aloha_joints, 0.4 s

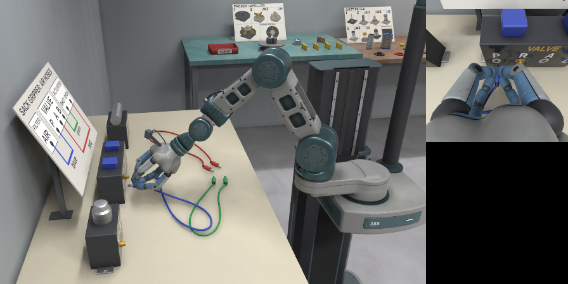R joints 91 28 25 117 -22 -10 113, -92 -683 63, -2 -78 -63, -69 46 -55, 7, tips 0 -8 156, 9 0 157, 0 18 156, -18 0 156. Torso joints 546. Base. Camera 1026 -643 747, -88 16 -45, 18 98 0
[1.588, 0.493, 0.443, 2.045, -0.377, -0.167, 1.973, 0.04, 0.000, -0.008, 0.156, 0.009, 0.000, 0.157, 0.000, 0.018, 0.156, -0.018, 0.000, 0.156, 0.546, 0.000, 0.000, 0.000]

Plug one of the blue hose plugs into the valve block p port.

[1.578, 0.471, 0.492, 1.940, -0.345, -0.109, 2.023, 0.00, 0.000, 0.010, 0.145, -0.019, 0.000, 0.137, 0.000, -0.008, 0.140, 0.008, 0.000, 0.140, 0.546, 0.000, 0.000, 0.000]
